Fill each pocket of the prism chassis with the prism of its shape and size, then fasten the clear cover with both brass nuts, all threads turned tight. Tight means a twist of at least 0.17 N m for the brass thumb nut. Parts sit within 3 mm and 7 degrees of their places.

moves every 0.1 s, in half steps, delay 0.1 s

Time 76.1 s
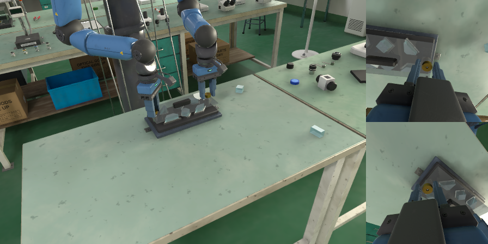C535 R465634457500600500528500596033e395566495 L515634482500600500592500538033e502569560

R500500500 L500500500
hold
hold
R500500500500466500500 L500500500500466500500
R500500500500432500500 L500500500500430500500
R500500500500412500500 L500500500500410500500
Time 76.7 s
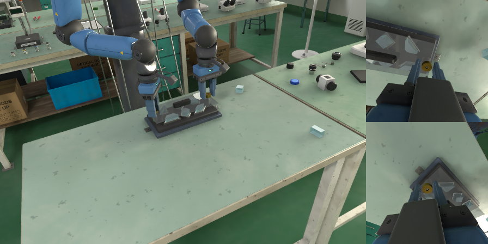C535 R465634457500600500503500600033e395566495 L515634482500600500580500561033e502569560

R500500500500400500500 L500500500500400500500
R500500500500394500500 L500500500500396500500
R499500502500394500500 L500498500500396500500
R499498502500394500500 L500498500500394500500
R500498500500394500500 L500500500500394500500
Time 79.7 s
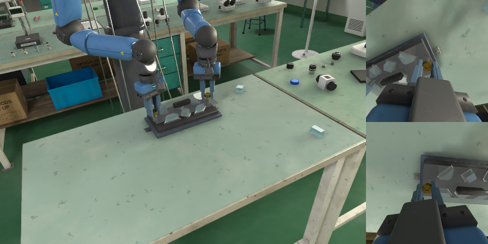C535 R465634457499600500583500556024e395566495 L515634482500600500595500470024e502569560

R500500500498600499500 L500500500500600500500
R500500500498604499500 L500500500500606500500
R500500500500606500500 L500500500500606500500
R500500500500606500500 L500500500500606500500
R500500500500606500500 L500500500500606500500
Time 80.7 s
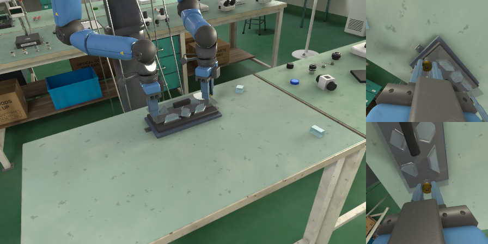C535 R465634457500600500517500402023e395566495 L515634482500600500434500425024e502569560

R500500500500606500500 L500500500500606500500
R500500500500606500500 L501500498500606500500
R500500500500606500500 L501500498500606500500
R500500500500606500500 L501500498500606500500
R500500500500606500500 L500500500500606500500
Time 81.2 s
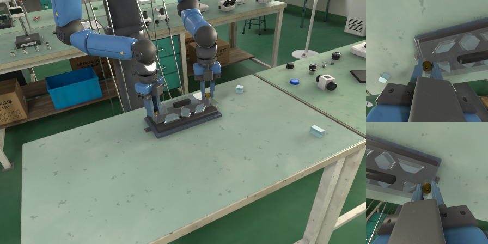C535 R465634457500600500426500433023e395566495 L515634482500600500401500516024e502569560

R500500500500606500500 L500500500500604500500
R500500500500606500500 L500500500500604500500
R500500500500606500500 L500500500500606500500
R500500500500606500500 L500500500500606500500
R500500500500606500500 L498500499500606500500
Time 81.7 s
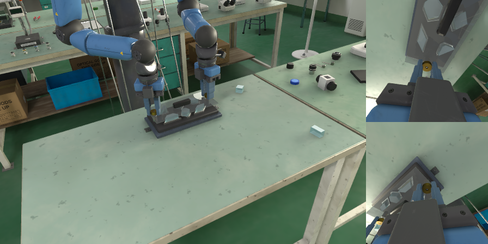C535 R465634457500600500404500527023e395566496 L515634482500600500460500592024e502569561

R500500500499604502500 L498500499500606500500
R500500500499606502500 L500500500500606500500
R500500500500606500500 L500500500500606500500
R500500500500606500500 L500500500500606500500
R500500500500604500510 L500500500500604500510
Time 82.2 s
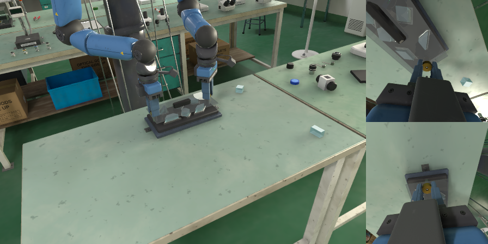C535 R465634457500600500471500596023e395566495 L515634482500600500557500582024e502569560

R500500500500594500500 L500500500500594500509
R500500500500580500500 L500500500500580500500
R500500500500546500500 L500500500500548500500
R500498500500516500500
R500498500
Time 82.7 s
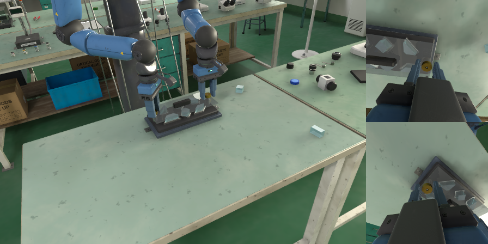C535 R465634457500600500528500596033e395566495 L515634482500600500593500538033e502569560

L500498500
hold
hold
hold
R500500500500466500500 L500500500500466500500
R500500500500432500500 L500500500500430500500
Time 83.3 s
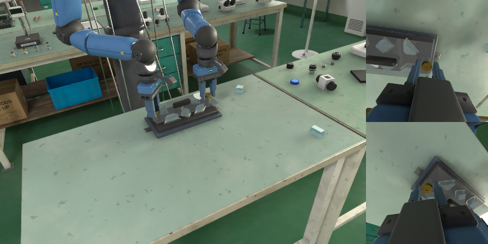C535 R465634457500600500525500597033e395566495 L515634482500600500591500542033e502569560

R500500500500412500500 L500500500500410500500
R500500500500402500500 L500500500500400500500
R500500500500398500500 L500500500500396500500
R500500500500396500500 L500500500500394500500
R500500500500396500500 L500500500500394500500
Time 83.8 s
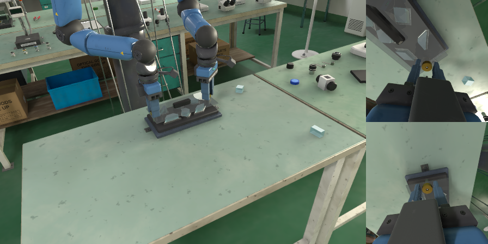C535 R465634457500600500441500581033e395566495 L515634482500600500524500597033e502569560

R500498500500396500500 L499500502500392500500
R500498500500396500500 L499498502500392500500
R500500500500396500500 L500498500500394500500
R500500500500396500500 L500500500500394500500
R500500500502396501500 L500500500500394500500
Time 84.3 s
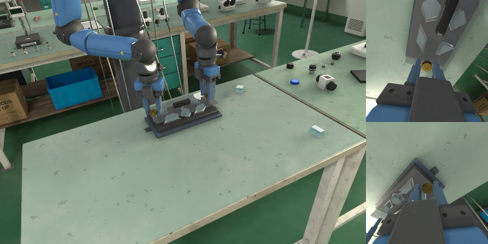C535 R465634457500600500400500494033e395566495 L515634482500600500430500571033e502569561

R500500500500396500500 L500500500500394500500
R500500500500396500500 L500500500500394500500
R499500502500396500500 L500500500500394500500
R500498500500396500500 L500500500499394502500
R500498500500396500500 L500498500499394502500
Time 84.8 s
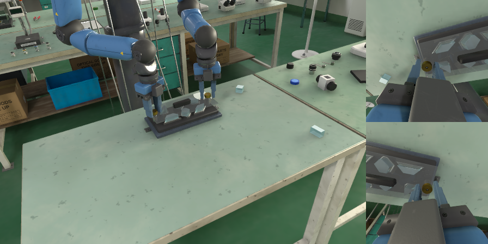C535 R465634457500600500450500413033e395566495 L515634482500600500402500478033e502569561

R500500500500396500500 L500498500500392500500
R500500500500396500500 L500500500500392500500
R500500500500398500481 L500500500500396500481
R500500500500408500500 L500500500500406500500
R500500500500428500500 L498500499500426500500
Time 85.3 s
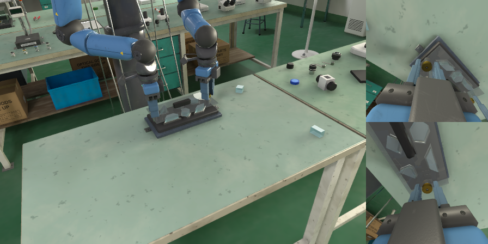C535 R465634457500600500544500410033e395566495 L515634482500600500466500406032e502569560

R500500500500486500500 L500500500500486500500
R500500500500548500500 L500500500500550500500
R500500500500586500500 L500500500500586500500
R500500500500600500500 L500500500500602500500
R500500500500602500500 L500500500500606500500
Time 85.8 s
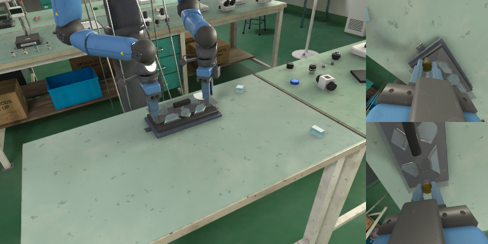C535 R465634457500600500521500402024e395566495 L515634482500600500444500417023e502569560

R500500500500604500500 L500500500500606500500
R500500500500604500500 L500500500500606500500
R500500500500604500500 L500500500500606500500
R500500500500604500500 L500500500500606500500
R500500500500604500500 L500500500500608500500
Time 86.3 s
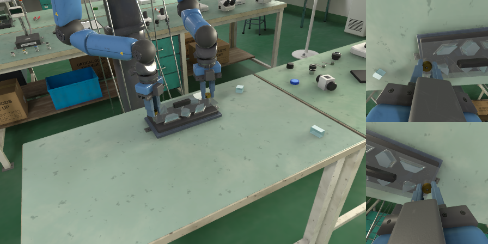C535 R465634457500600500430500429024e395566496 L515634482500600500400500503023e502569561

R500500500500604500500 L500500500500608500500
R500500500500604500500 L500500500500606500500
R500500500500604500500 L500500500500606500500
R500500500500604500500 L500500500501606498500
R500500500500604500500 L500500500501606498500
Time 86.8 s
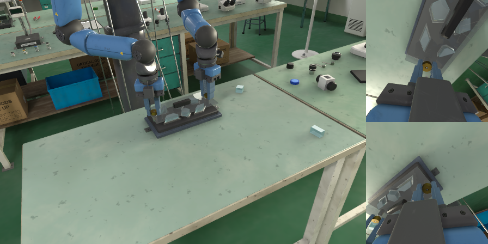C535 R465634457500600500402500519024e395566496 L515634482500600500450500587023e502569560

R500500500500604500500 L500500500500608500500
R500500500500604500500 L500500500500608500500
R500500500500604500500 L500500500500608500500
R500498500500606500500 L500500500500610500500
R500498500500604500500 L500500500500608500500
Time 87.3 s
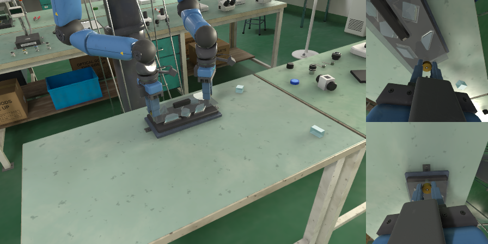C535 R465634457500600500461500592024e395566495 L515634482500600500546500589024e502569560

R500498500500596500500 L500500500500598500500
R500500500500582500500 L500500500500582500500
R500500500500548500500 L500500500500550500500
R500500500500518500500 L500500500500518500500
hold
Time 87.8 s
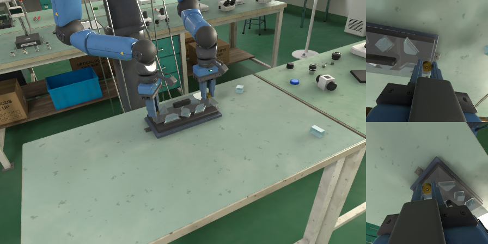C535 R465634457500600500526500597024e395566495 L515634482500600500592500539024e502569560

L500498500500502500500
hold
R500500500500502500520 L500498500500502500519
hold
hold
hold
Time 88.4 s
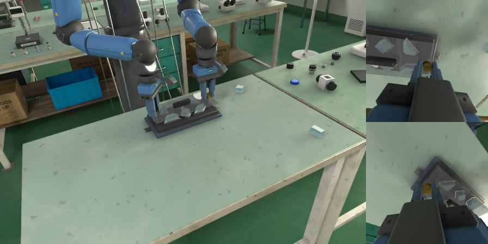C535 R465634457500600500527500596038e395566495 L515634482500600500592500538024e502569560

L500500500500500500500
hold
hold
hold
L500500500500466500490
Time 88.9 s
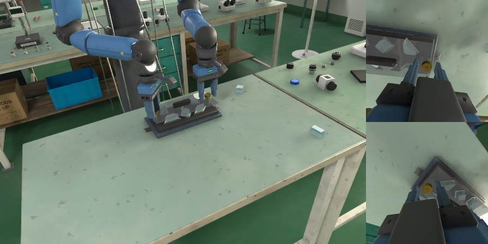C535 R465634457500600500528500596043e395566495 L515634482500600500592500538043e502569560

L500498500500430500500
L500498500500408500500
L500500500500396500500
L500500500500392500500
L500500500500394500482
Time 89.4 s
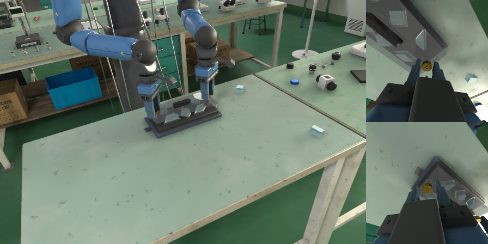C535 R465634457500600500528500596043e395566495 L515634482500600500531500595033e502569560

L500500500500404500500
L498500499500424500500
L498500499500484500500
L500500500500550500500
L500500500500588500500
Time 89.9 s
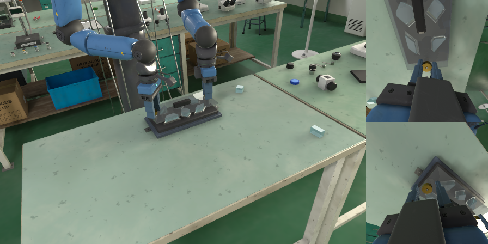C535 R465634457500600500528500596043e395566495 L515634482500600500498500600024e502569560

L500500500500606500500
L500500500500610500500
L500500500500610500500
L500500500500600500500
L500500500500584500500
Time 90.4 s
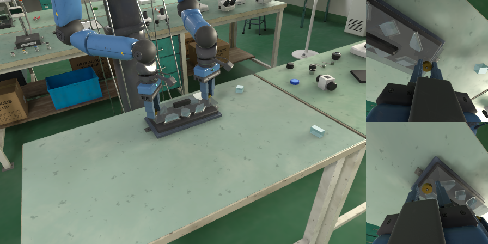C535 R465634457500600500528500596043e395566495 L515634482500600500581500558024e502569560

L500500500500552500500
hold
L500500500500504500500
hold
L500500500500502500519
hold
L500498500500500500500
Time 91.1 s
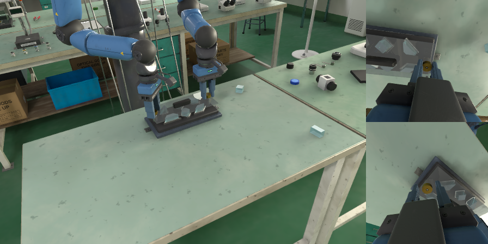C535 R465634457500600500528500596043e395566495 L515634482500600500592500538024e502569560

hold
hold
L500500500
hold
hold
L500500500500466500490
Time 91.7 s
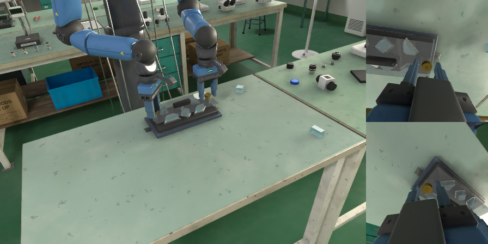C535 R465634457500600500528500596043e395566495 L515634482500600500592500538043e502569560

L500500500500430500500
L500500500500408500500
L500500500500396500500
L500498500500392500500
L500498500500394500481
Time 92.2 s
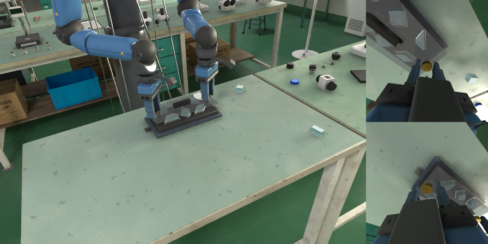C535 R465634457500600500528500596043e395566495 L515634482500600500531500595033e502569560

L500500500500402500500
L498500499500424500500
L498500499500486500500
L500500500500550500500
L500500500500588500500
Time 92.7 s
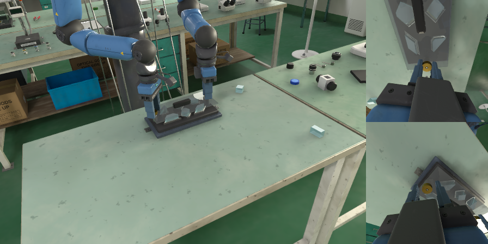C535 R465634457500600500528500596043e395566495 L515634482500600500498500600024e502569560

L500500500500606500500
L500500500500610500500
L500500500500610500500
L500500500500602500500
L500500500500584500500
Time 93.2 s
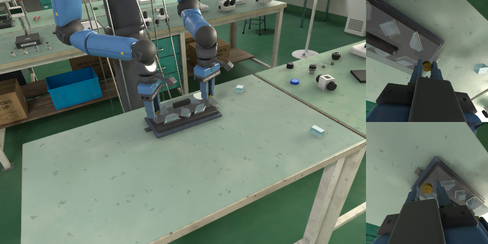C535 R465634457500600500528500596043e395566495 L515634482500600500581500558024e502569560

L500500500500552500500
hold
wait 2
L500500500500502500519
hold
hold
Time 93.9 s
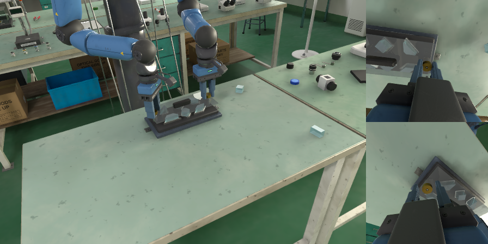C535 R465634457500600500528500596043e395566495 L515634482500600500592500538024e502569560

hold
hold
hold
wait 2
R500484500 L500482500
R498466499 L500462500500498500500
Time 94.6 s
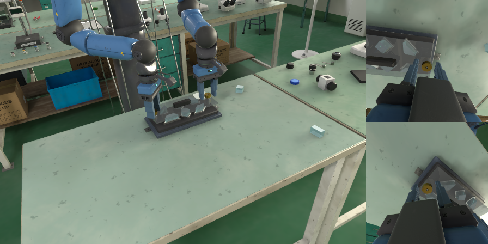C535 R465634457500600500528500596043e395566495 L515634482500600500593500538043e502569560

R497442497 L507436503500496500500
R493422486 L520420505500494500500
R481424463 L544426509500482500500
R472440441 L567444512500470500500
R465464423 L581468514500466500500
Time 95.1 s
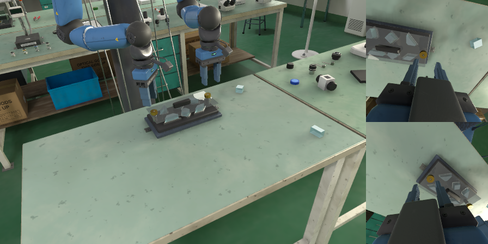C535 R462617452500600500528500596043e398566498 L522616483500600499588500547043e500569559

R461484415 L585486516502466501500
R463496422 L579496515502468501500
R467500437 L569500513501472498500
R477500454 L551502510501480498500
R486500472 L530500507501488498500
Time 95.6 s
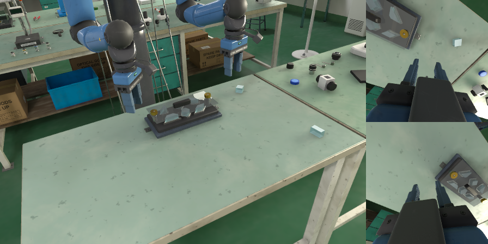C535 R453613433500600501528499596043e408568498 L541613487499600500572501569043e500570554

R492500488 L514498504
L504500502
hold
hold
hold
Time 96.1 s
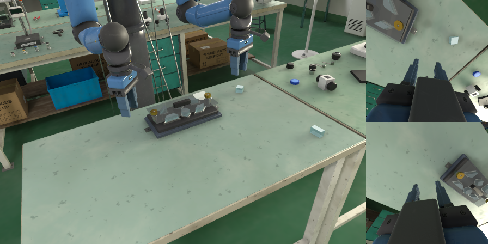C535 R451613430500600500528500596043e410569496 L545613488500600500568500573043e501570552

hold
hold
hold
hold
hold
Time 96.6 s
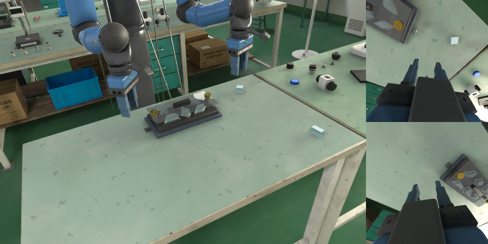C535 R451613430500600500528500596043e410569496 L545613487500600500568500573043e501570552

done
